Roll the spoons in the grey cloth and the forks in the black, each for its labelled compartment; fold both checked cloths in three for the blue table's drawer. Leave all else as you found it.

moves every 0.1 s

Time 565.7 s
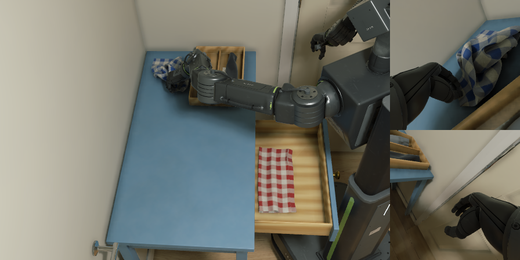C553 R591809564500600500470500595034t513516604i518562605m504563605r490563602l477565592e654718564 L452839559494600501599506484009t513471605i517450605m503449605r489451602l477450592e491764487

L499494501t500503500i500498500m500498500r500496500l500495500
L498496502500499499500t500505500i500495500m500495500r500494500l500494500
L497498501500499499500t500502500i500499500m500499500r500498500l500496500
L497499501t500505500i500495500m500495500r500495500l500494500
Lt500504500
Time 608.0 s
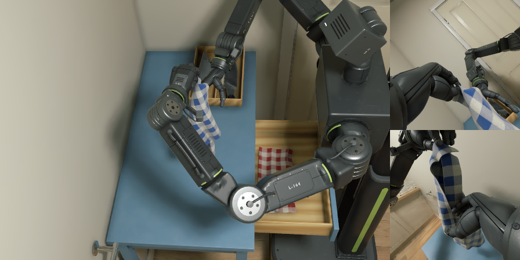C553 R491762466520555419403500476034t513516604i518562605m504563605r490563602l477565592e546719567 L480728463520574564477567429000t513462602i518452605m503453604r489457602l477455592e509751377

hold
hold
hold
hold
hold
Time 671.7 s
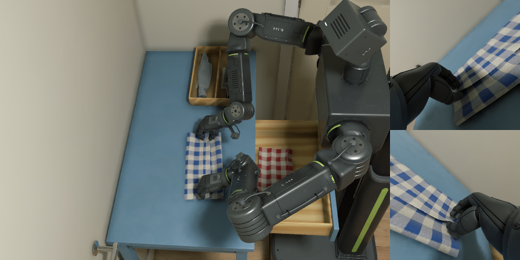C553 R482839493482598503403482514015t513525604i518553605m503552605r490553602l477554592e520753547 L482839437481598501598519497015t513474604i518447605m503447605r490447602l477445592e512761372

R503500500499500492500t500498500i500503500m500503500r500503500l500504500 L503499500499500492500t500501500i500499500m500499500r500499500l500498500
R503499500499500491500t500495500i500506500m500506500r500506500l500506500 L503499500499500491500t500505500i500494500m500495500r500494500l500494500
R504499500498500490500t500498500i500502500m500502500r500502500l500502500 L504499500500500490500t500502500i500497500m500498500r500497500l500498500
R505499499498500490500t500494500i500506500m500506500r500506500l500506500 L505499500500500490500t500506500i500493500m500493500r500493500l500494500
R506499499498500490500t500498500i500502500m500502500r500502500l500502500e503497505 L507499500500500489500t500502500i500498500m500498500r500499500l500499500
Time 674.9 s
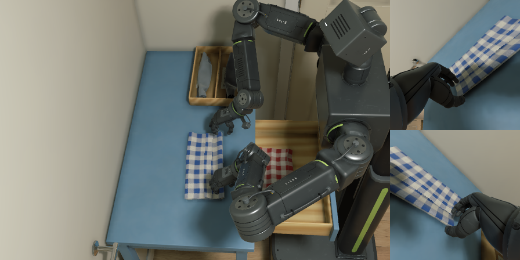C553 R497830492500600500401500514032t513517604i518561605m503561605r489562602l477563592e524747553 L496831437500600500600500497031t512483604i518439605m503438605r490439602l477437592e513753369

R494500500t500506499i500497499m500499500r500495500l500495500 L493500500t501494499i500503500m500501500r500505500l500505500
R488501500500498501500t500502500i500498500m500498500r500497500l500499500 L486500501t500498500i500502500m500502500r500502500l500502500
R482501500500498501500t500504500i500495500m500496500r500494500l500495500 L481501502500500501500t500496500i500505500m500505500r500505500l500505500
R478501500500497501500t500503500m500496500 L476501502t500497500i500505500r500504500l500504500
R476501501500497501500i500495500m500496500r500494500l500495500 L475501502i500505500m500505500r500505500l500505500e497496505
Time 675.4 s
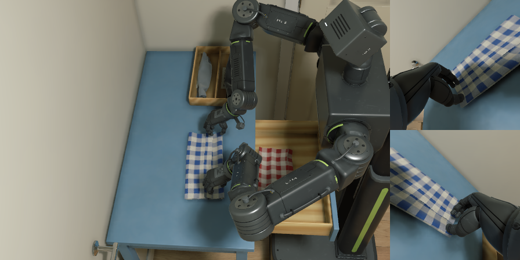C553 R490831492499600500401499511022t513522604i518556605m503557605r490554603l476557592e524747553 L489831437499600500600501497021t513478604i518445605m503443605r490445602l477443592e513753369

R478502501500497501500t500503500i500495500m500496500l500495500 L476502502501500501500t500496500i500505500m500505500r500505500l500504500e497496506
R480503501t500503500i500495500m500496500r500496500l500495500 L478502502i500505500m500505500r500505500l500505500e497497506
R483506501500499501500i500496500m500496500 L481506502t500497500m500505500
R485510501t500503500i500496500m500496500r500497500l501497500 L484509501500500501500t500496500i500504500m500505500r500503500l500504500
R489513501t500503500m500496500 L488514501t500496500m500504500
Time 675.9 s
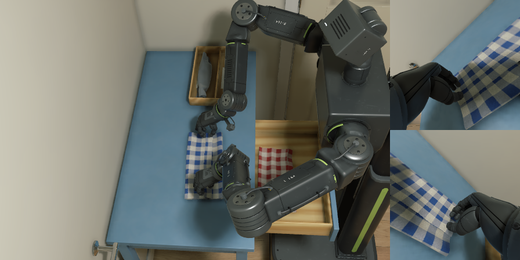C553 R482834492499600500400499509012t513526604i518549605m503552605r490549603l477551592e523747551 L480834438499600500600501496010t513473604i518451606m503450605r490451602l476449592e511752371

R492515501t500504500m500496500 L491515501t500496500
R496514501t500504500 L495515500i500502499
R499513500t500501500i500499500m501500500 L498512500t500493498i499505498m500502499
R500510501t500506498i500496498m500499499 L501510500t500499500i500501500m500501500
R501509500t499500500i500499500m500500501 L501508500t500494498i500502499m500501499
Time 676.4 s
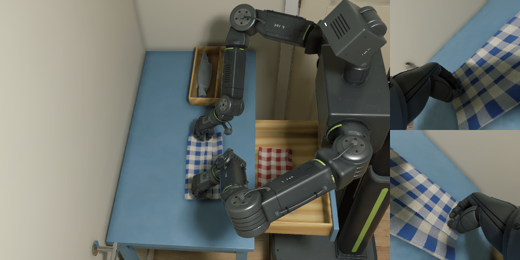C553 R480839492498600500400498509004t513531603i518546604m504549605r490548603l477550592e522752550 L478840438498600500600502496001t513467604i517454605m503453605r490451602l476450592e511756373

R501506500t500506499i500497499m500498500 L501506500t501491497i500504499m500502499r500506500l500504500
R501505500t501511496i500495498m500497499r500494500l500494500 L501504500t500502501i500498501m500499501r500501500l501500500
Rt500499501i500502501m500499500r500500499l500499500 L501502500i500497501r500499500
Rt500499500i500501500m500499500r500496499l500495500 Lt500506502
Rt501503499i499498499m500498500r500497500l500497499 Lt500506502m500498501l500499500
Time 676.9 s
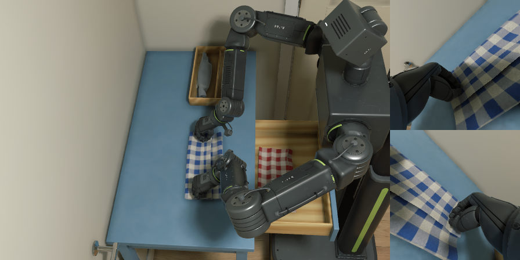C553 R480841492498600500400498509000t513535603i518546605m504546605r489546602l477547592e522753549 L478841438498600500600502496000t513466603i518453605m503454605r489452602l477451592e511757373

Rt501506498i499495498r500495500l500496500
Rt501504499i500497500r500497500 Lt499506502m500497501
Ri500498500l500499500 Lt499507501
Rt501502500 Lt499507501
Rt500501500r500499500l500499500 Lt499508501m500497501
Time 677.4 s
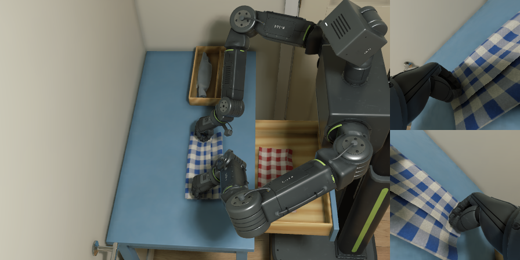C553 R480841492498600500400498509000t513536603i517544605m503545604r489542602l477543592e522753549 L478841438498600500600502496003t513468604i518452605m504453605r489451602l477450592e511757373

Rt500499500i500499500 Lt500507502
Rt500498500l500499500 Lt500507502m500496502
Rt500498501i501500500m500500501 Lt500499500i500502499m500499500r500505500l500505500
R501501500t500498501i500501500 Lt501493498i500504499m500502500r500506500
Rt500498501 Lt501492497i500505498m500502499
Rt500496501i500502500m500502500r500502500l500503500 L502502500t501496499i500501500m500501500r500501500l500499500
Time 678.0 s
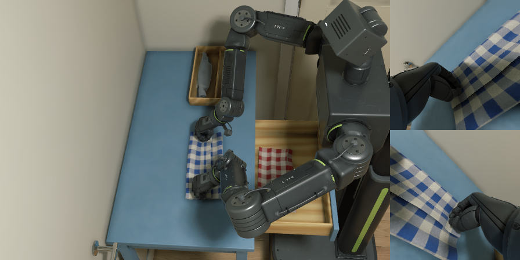C553 R480841492498600500400498509000t513535603i518545605m503545605r489541602l477542592e522753549 L478841438498600500600502496000t513464603i518455604m504454604r489457602l477455592e511757373

R503502500t500495501i500503500m500504500r500507500l500506500 L502502500500500501500t500504501i500496501m500496501r500494500l500495500
R504502500500500501500t500492501i500507500m500507500r500511501l500509500 L503502500t500509502i500493501m500494501l500494500
R505502500i500505501r500507500l500506500 L504502500t500509502i500493501r500493499l501495500
R504502500t500487502i500508501m500509501r500508500l500507500 L504502500t500513502i500491501m500491501r500493500l500494500
R504502500t500487502r500504500l500506500 L504502499t499513502m500493502r500495500l500495500
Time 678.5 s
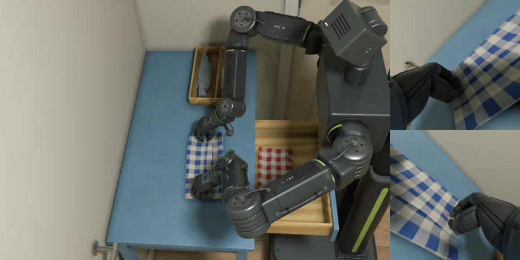C553 R481841492497600500400497509008t513531603i518551605m504552604r489552602l477552592e522753550 L479841438497600500600503496007t513468603i518448605m504448604r489448602l477447592e511758373

R504502500t500484502i500510500m500509501r500506500l500507500 L504502499t499518502i500491501m500490502r500494500l500493500
R505502500t500485502r500503500 L505503499t499517502r500497500l500496500
R505503500t500481502i500510500m500509501r500505500l500505500 L505503499t500520501i500491500m499489501r500495500l500495500
R506503500t500481501i500508500m500508501r500504500l500504500 L505503499t500518501i500493500r500497500
R506503500t500481501i500508500m500509501r500505500l500505500 L505503499t500521501i500491500m499489501r500495500l500495500
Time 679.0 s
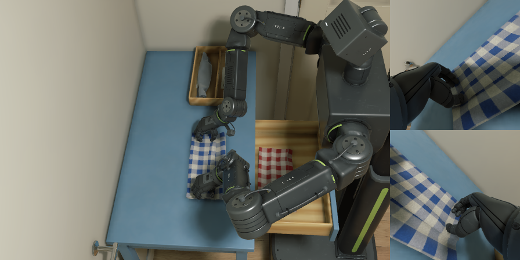C553 R482841492497600500400497509029t513521604i518563605m504561605r489559602l477560592e522754550 L480841438497600500600503496027t513479603i518439605m503440605r489441602l477440592e511758373

R506503500t500480500i500506500m500508500r500505500l500505500 L506503499t500520501i500492500m500490501r500495500l500495500
R506503500t499482500i500501500m499507500 L506503500t500520501i500493500m500490501
R506504500t499482499m499508500r500504500l500504500 L506504500t501520500m500490501r500495500l500496500
R505504500t500493500i500499500m500503500r500501500l500501500 L506504500t501517499i500501500m500492500r500497500l500497500e499501502
R505504500t501510500i500496500m500496500r500498500l500498500 L506504499t501509500i500501500r500499500l500499500e499501503
